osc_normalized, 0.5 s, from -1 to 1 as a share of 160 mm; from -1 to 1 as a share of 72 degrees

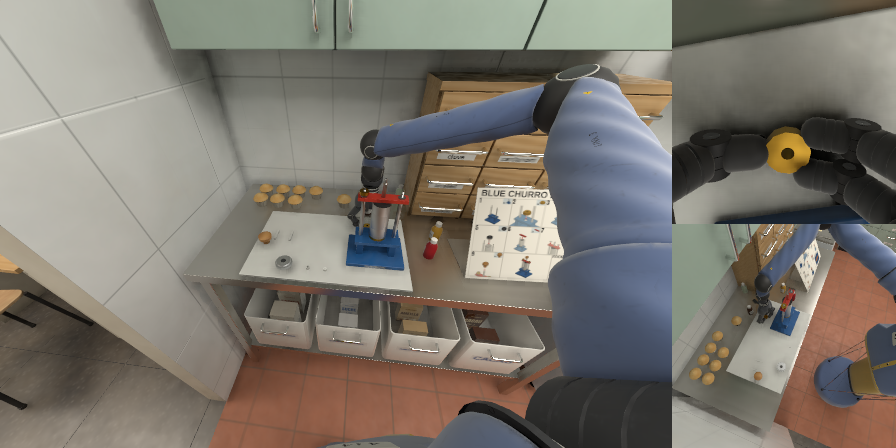R 791 -317 14, 0 0 -100, -56 -83 0, 18, tips 0 -21 158, 15 20 159, -15 17 159. Base. Head -14 40. Camera 140 -27 633, 74 -18 -65, -24 -97 0

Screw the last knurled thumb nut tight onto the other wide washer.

[-0.045, -0.029, 0.267, -0.006, 0.002, -0.014, 0.97, 0.000, 0.011, -0.002, 0.000, -0.006, 0.001, 0.000, -0.007, 0.001, 0.000, 0.000, 0.000, 0.000, 0.000]
